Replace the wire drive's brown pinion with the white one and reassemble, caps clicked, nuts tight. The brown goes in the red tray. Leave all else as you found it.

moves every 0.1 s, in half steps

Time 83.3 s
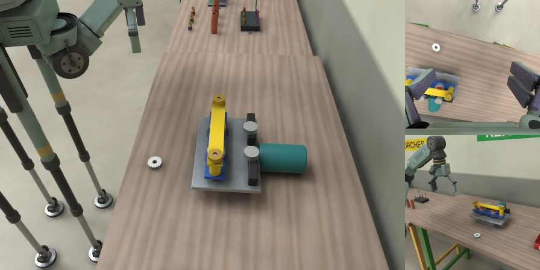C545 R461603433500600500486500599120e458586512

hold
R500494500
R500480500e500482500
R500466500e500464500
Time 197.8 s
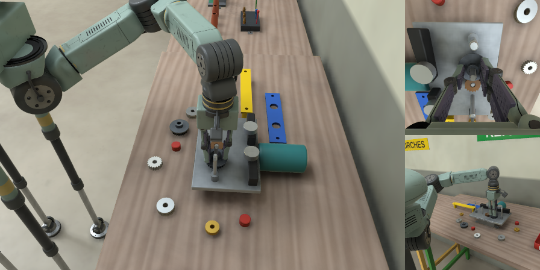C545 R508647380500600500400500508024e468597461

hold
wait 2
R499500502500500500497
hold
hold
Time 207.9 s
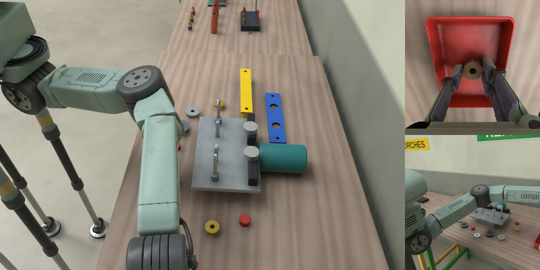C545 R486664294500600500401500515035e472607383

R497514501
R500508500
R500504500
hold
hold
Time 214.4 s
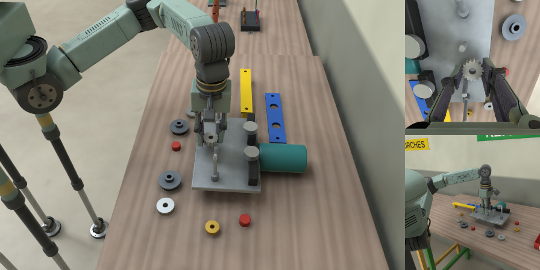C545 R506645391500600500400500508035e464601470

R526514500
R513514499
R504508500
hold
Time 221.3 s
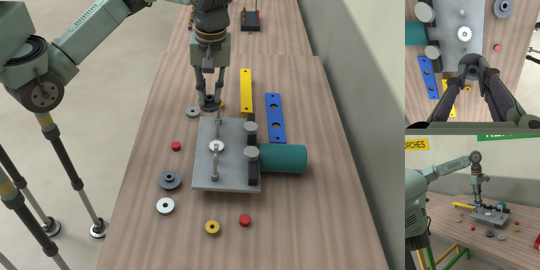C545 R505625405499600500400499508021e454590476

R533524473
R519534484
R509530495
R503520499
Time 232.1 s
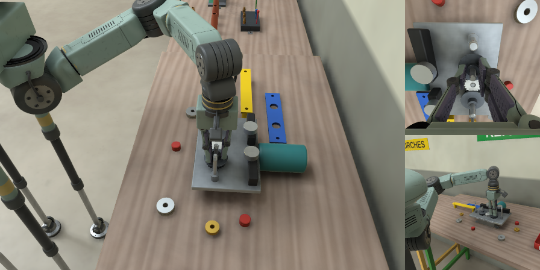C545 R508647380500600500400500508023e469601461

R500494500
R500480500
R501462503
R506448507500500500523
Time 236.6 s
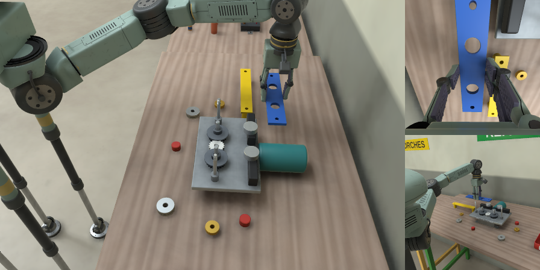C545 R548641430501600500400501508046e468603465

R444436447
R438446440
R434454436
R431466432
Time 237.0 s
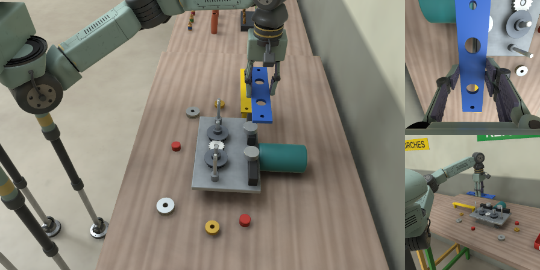C545 R535629417501600500400501508046e464596466

R431476431
R428482429
R431488432
R436498439
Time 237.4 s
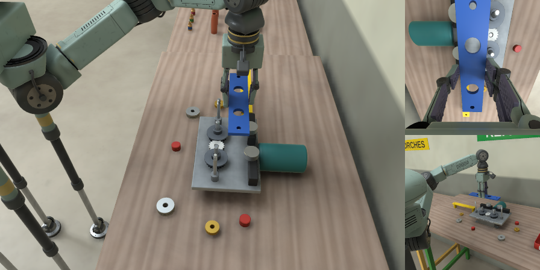C545 R520625402501600500400501508046e462593466

R446504447
R457510456
R468516467
R481518479
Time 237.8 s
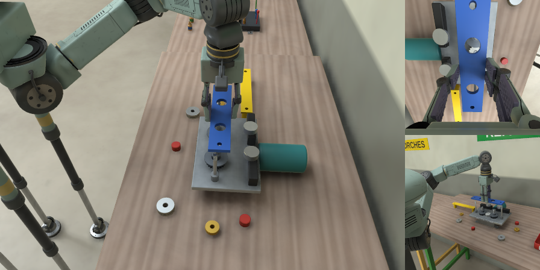C545 R510627392501600500400501508046e463592465

R489514489
R495508496
hold
hold
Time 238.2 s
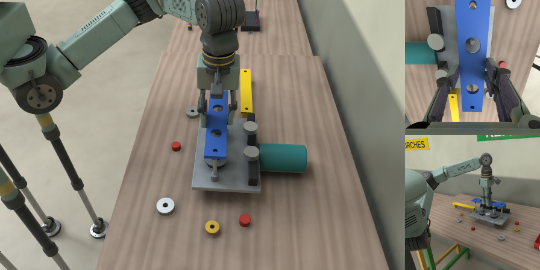C545 R508629391500600500400500508046e463593465

hold
R502504501
R500508500
R500510500
R500512500
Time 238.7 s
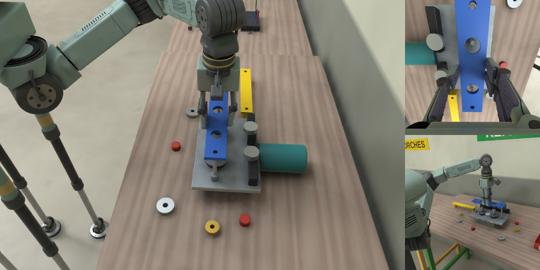C545 R508631391500600500400500508046e463593466

R500520500
R500530500
R499544502
R500556500
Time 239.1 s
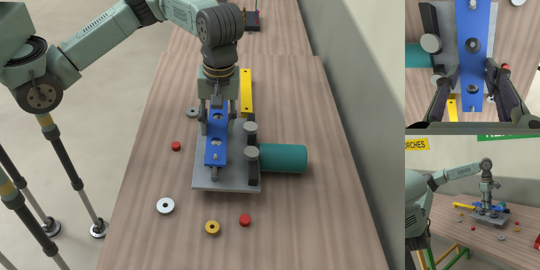C545 R508637391500600500400500508046e464596467

R500552500
R500540500
R500526500
R500514500
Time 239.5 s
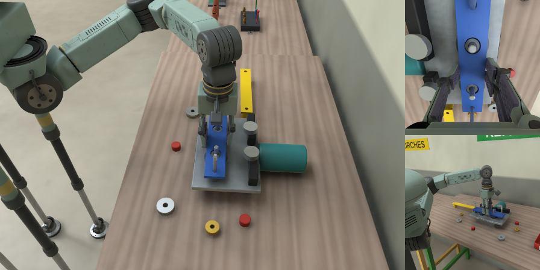C545 R508647391500600500400500508046e465601469

hold
hold
R500500500500500500511
R500498500
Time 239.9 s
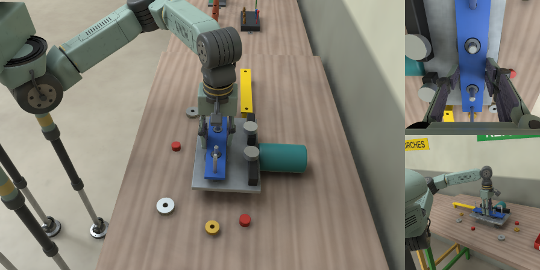C545 R508647391500600500400500508046e464601469

R500492500
R499482502
R499468508
R496456516500500500496
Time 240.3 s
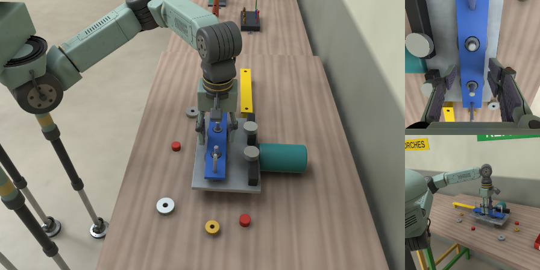C545 R508643392500600500400500508057e464599469

R489446532
R484442550
R477444571
R473456580
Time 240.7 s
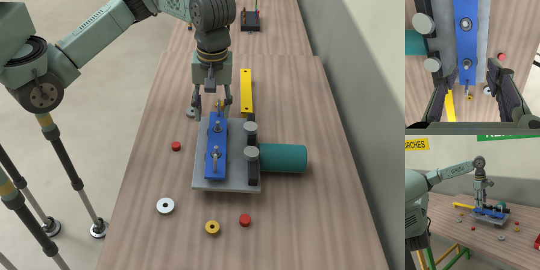C545 R505631402501600500400501508053e457595475

R471468590
R470482594
R469498595e434504559
R470516594e424500557
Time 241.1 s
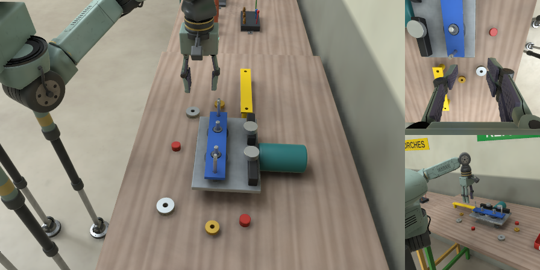C545 R498627422501600500400501508053e443595488

R474540584e433516552
R477560571
R485576552e452528537
R489582537e458512524
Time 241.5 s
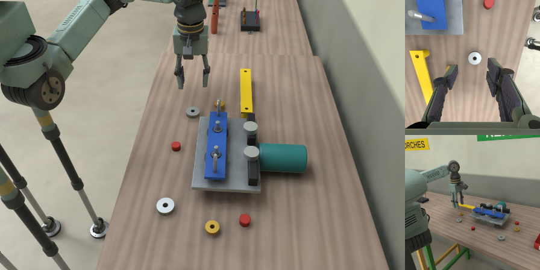C545 R493639438500600499400501508053e430601499

R492578518e476516516
R497572507
R501558503
R500546500
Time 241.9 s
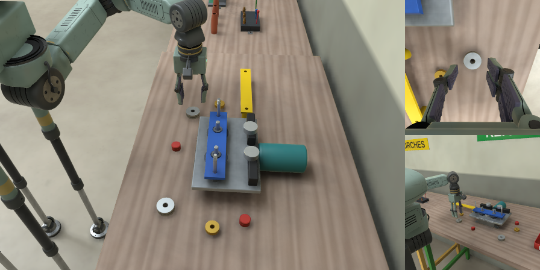C545 R492655441500600500400500508053e427606502

R500532500
R500520500
R500510500
hold
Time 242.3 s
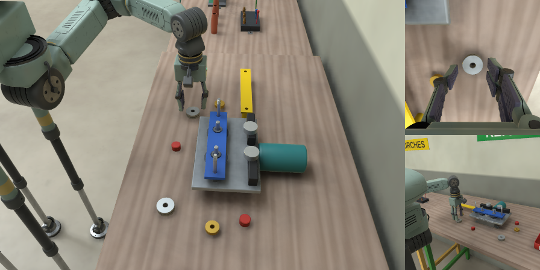C545 R492660440500600500400500508053e427608502

hold
hold
R500510500
R501520498
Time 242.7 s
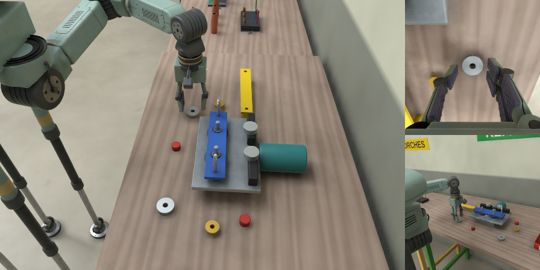C545 R492661440500600500400500508053e427608503

R501526498
R498524499
R498516499
R500508500500500500486
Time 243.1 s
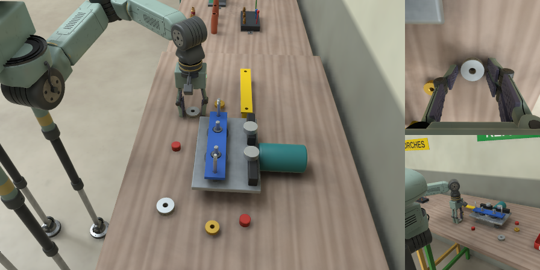C545 R492666440500600500400500508053e427611503

R500504500
R500502500
R500502500
hold
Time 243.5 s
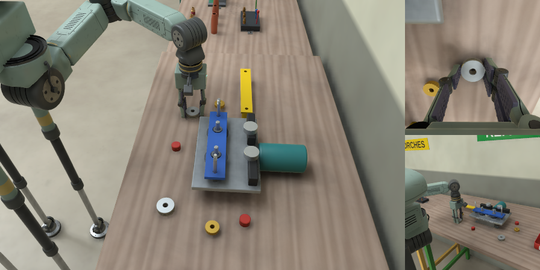C545 R492666440500600500400500508041e427611503

R500500500500500500496
hold
hold
R500492500
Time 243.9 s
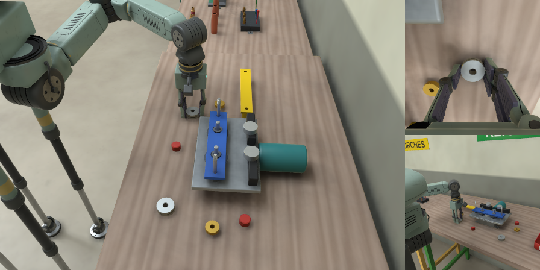C545 R492666440500600500400500508041e427611503

R500480500
R500464500
R500448500
R502428496
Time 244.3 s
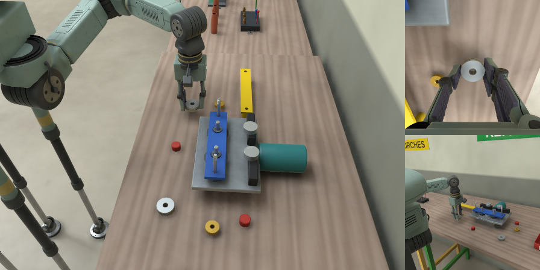C545 R492657440500600500400500508040e427607502

R506416490
R513412473
R518414456
R524420441
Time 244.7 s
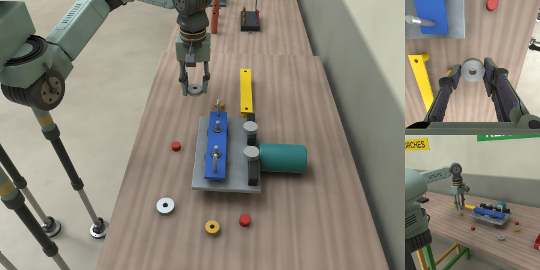C545 R495638433500600500400500508040e432598497

R530428432
R533438425
R535448419500500500500
R536468418
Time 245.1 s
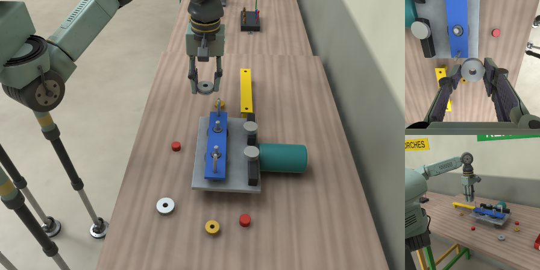C545 R503626416499600500400499508040e444589484

R535488419
R529514434
R522536451
R512546470
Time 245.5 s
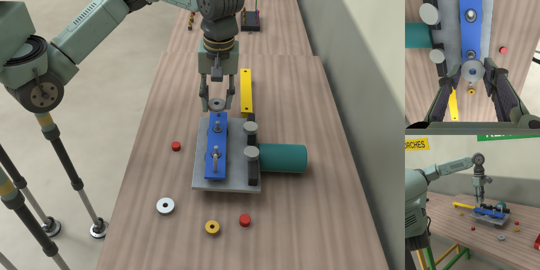C545 R509630403500600500400499508040e455588473

R506544485
R502532494
R500522500
R500510500
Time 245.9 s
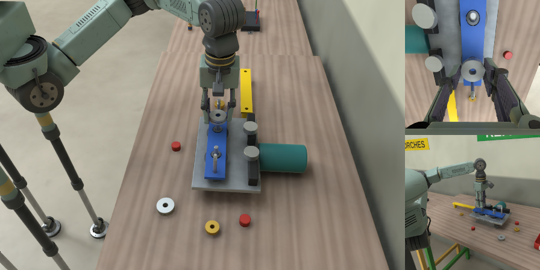C545 R509637402500600500400500508040e456591473

R500502500
hold
hold
R500502500
R500506500
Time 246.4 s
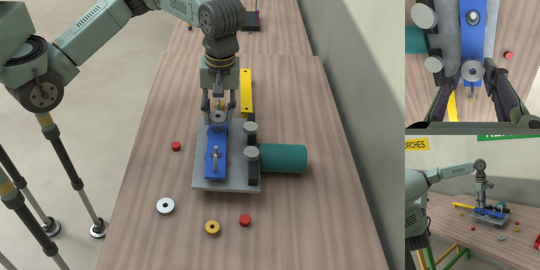C545 R509637402500600500400500508040e457591473

R500510500
R500514500
R499522502
R499528502
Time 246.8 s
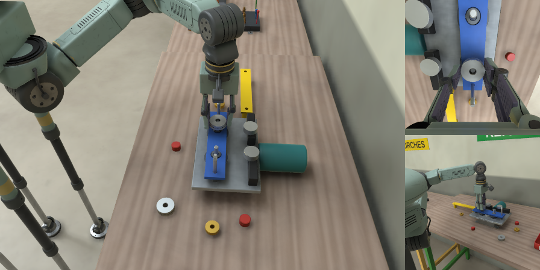C545 R509642402500600500400500508041e457593474

R500524500
R500516500
R500506500
hold
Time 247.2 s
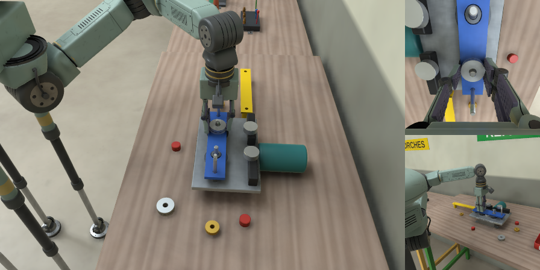C545 R509644402500600500400500508041e457594475

hold
R500502500500500500512
R500498500
R500492500
R499480497
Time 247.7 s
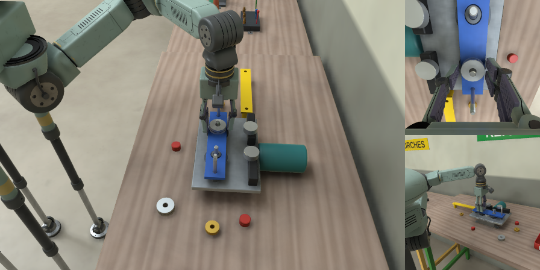C545 R509644402500600500400500508052e457594475

R491466490
R483456478
R467460454e510486476
R451472430e525500467
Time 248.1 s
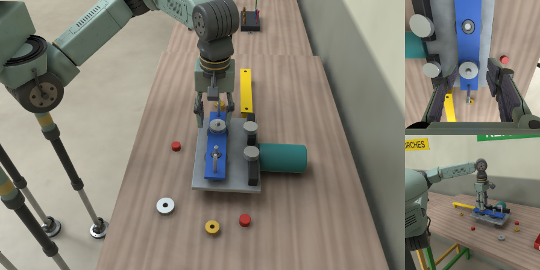C545 R505636396500600500400500508053e458591471

R441490417
R437502411
R435516410e533506451
R438528414e541524448
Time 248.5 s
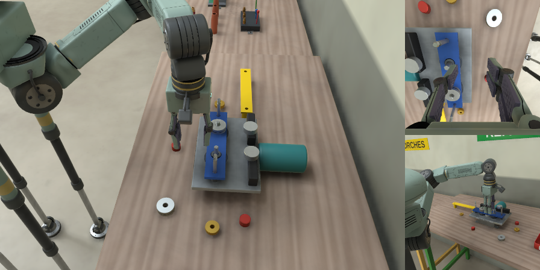C545 R492636377500600500400500508053e464590462

R444544421e537522448
R448554427e529514451
R455562440
R468566457
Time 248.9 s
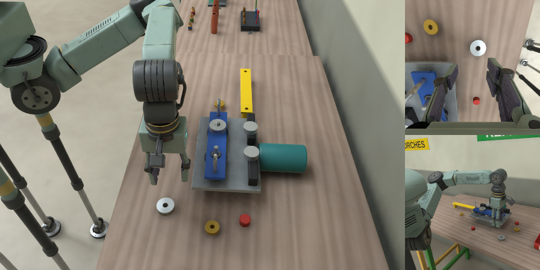C545 R481647361500600501400500508053e471594451

R481560473
R488550486
R494538493
R499526497
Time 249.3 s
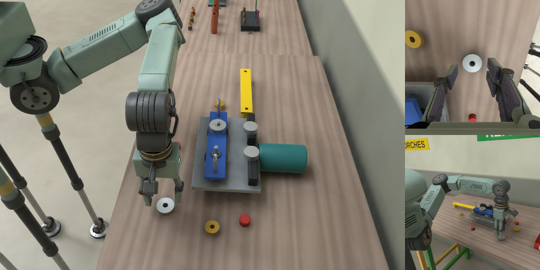C545 R478658357500600500400500508053e474598448

R500512500
hold
hold
hold
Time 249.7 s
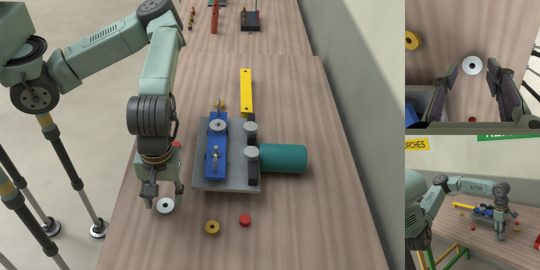C545 R477660357500600500400500508053e474599448

R502510501
R502520501
R501526498
R501526498
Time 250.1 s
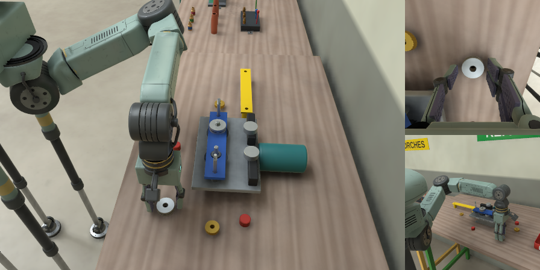C545 R478664357500600500400500508053e474600448

R500518500
R500510500500500500486
hold
R500502500
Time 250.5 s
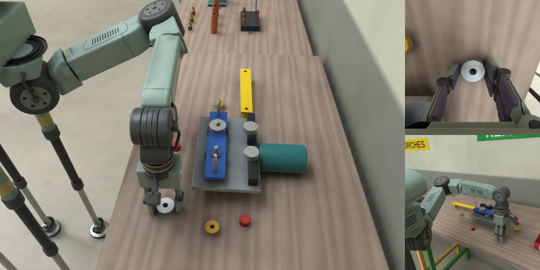C545 R478666357500600500400500508042e475601447

hold
R500502500500500500496
hold
hold
R499490502
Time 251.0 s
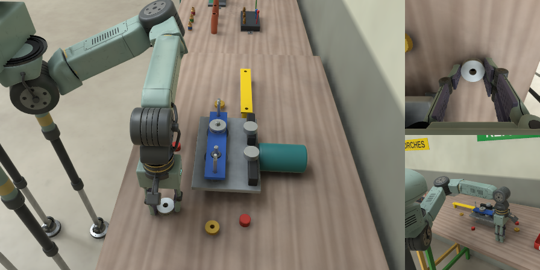C545 R478666357500600500400500508040e475601447

R499478502
R502460501
R504440502
R510422506
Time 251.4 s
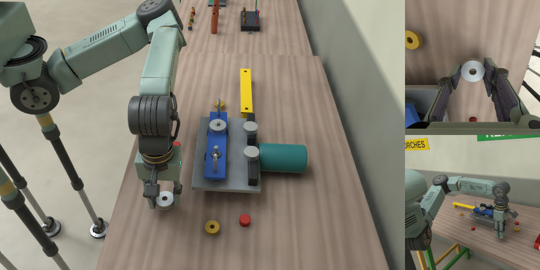C545 R478658358500600500400500508040e474598448

R516410513
R528402522
R540404529
R553412539
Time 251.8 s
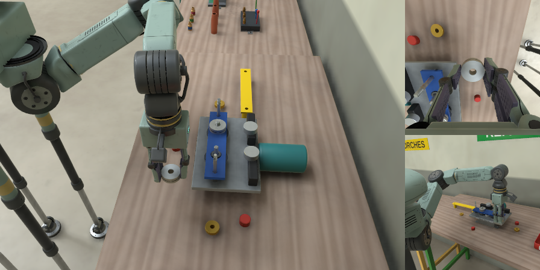C545 R484637362500600500400500508040e469591450

R561426547
R572444556
R578470558
R569502552
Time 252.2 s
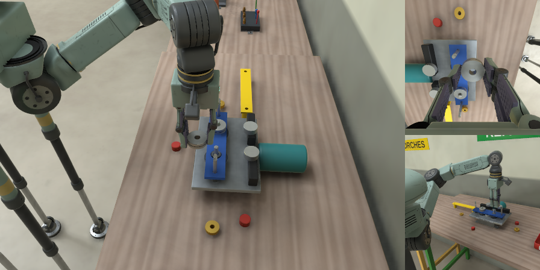C545 R499625374499600500400499508040e467589454

R554530542
R536544528
R519546512
R506538502
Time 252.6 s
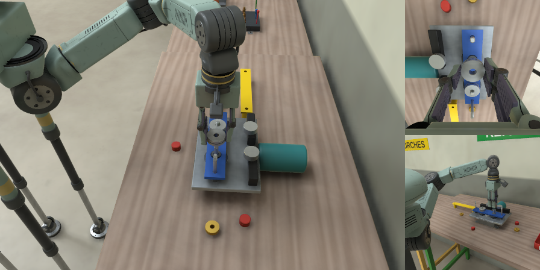C545 R508633380500600500400500508040e468594458

R500524500
R498510499
hold
hold
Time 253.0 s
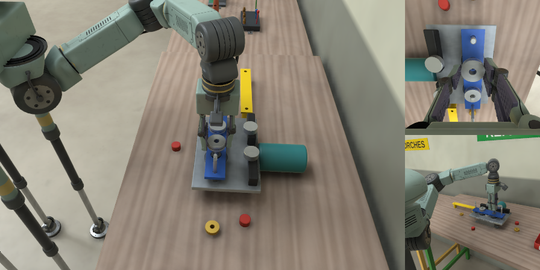C545 R508637380500600500400500508040e468596459

R500502500
R499506502
R499510502
R500514500
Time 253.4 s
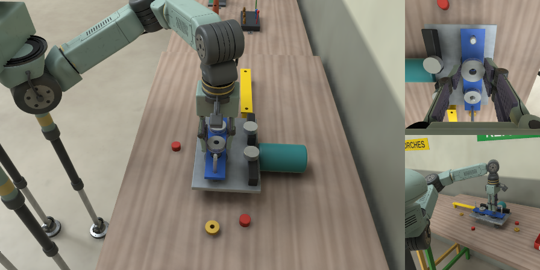C545 R508639380500600500400500508040e468596459

R500522500
R500530500
R500524500
R500514500
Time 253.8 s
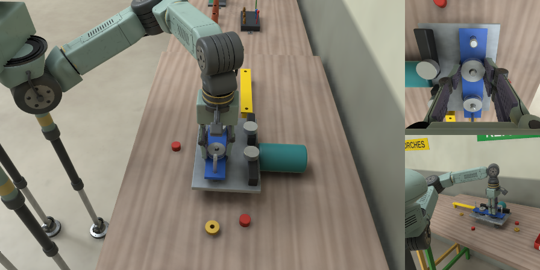C545 R508644380500600500400500508040e469599460

R500508500
hold
hold
R500502500500500500512
R500500500
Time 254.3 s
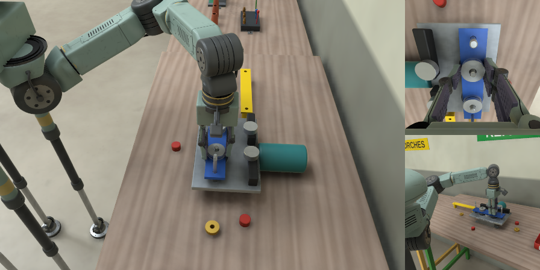C545 R508644380500600500400500508041e469599460

R500492500
R499480502
R493466506
R486454514
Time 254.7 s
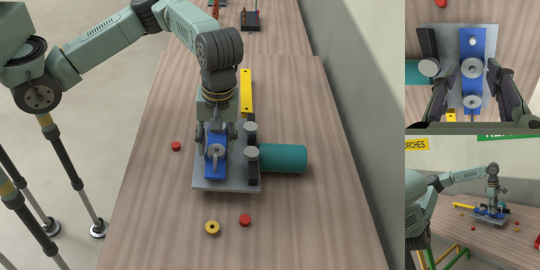C545 R507641381500600500400500508053e468597460

R471458529
R453474546500500500484
R440500557
R433526563
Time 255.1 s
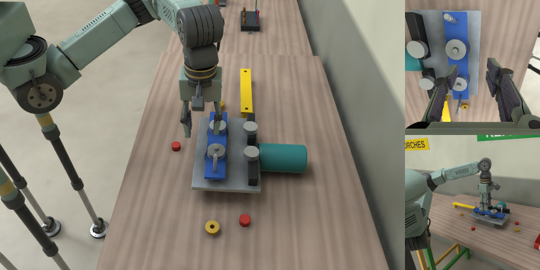C545 R498635390501600500400501508049e461595470

R435548562
R440560557
R454564544
R465564533
